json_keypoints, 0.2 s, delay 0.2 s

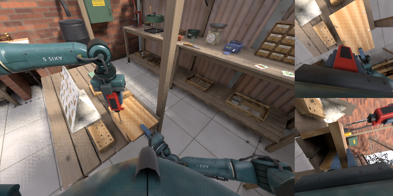R 404 24 129, 78 63 0, 0 0 100, 18. L 431 140 304, 0 -1 -100, 1 -100 1, 42. Base. Head 0 44. Camera 110 0 633, 72 0 -69, 0 -100 0
{"right": {"points": [310.6, -51.7, 129.2, 403.7, 24.0, 110.1, 403.8, 24.0, 147.9]}, "left": {"points": [431.2, 141.2, 424.5, 431.5, 109.3, 304.8, 430.9, 171.1, 304.2]}, "base": [0.0, 0.0, 0.000], "head": [0.000, 0.768]}

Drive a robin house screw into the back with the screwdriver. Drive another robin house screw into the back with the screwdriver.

{"right": {"points": [311.1, -52.0, 130.0, 404.1, 23.7, 118.8, 404.2, 23.8, 138.8]}, "left": {"points": [431.4, 142.1, 408.9, 430.3, 115.2, 289.1, 430.3, 167.1, 288.7]}}
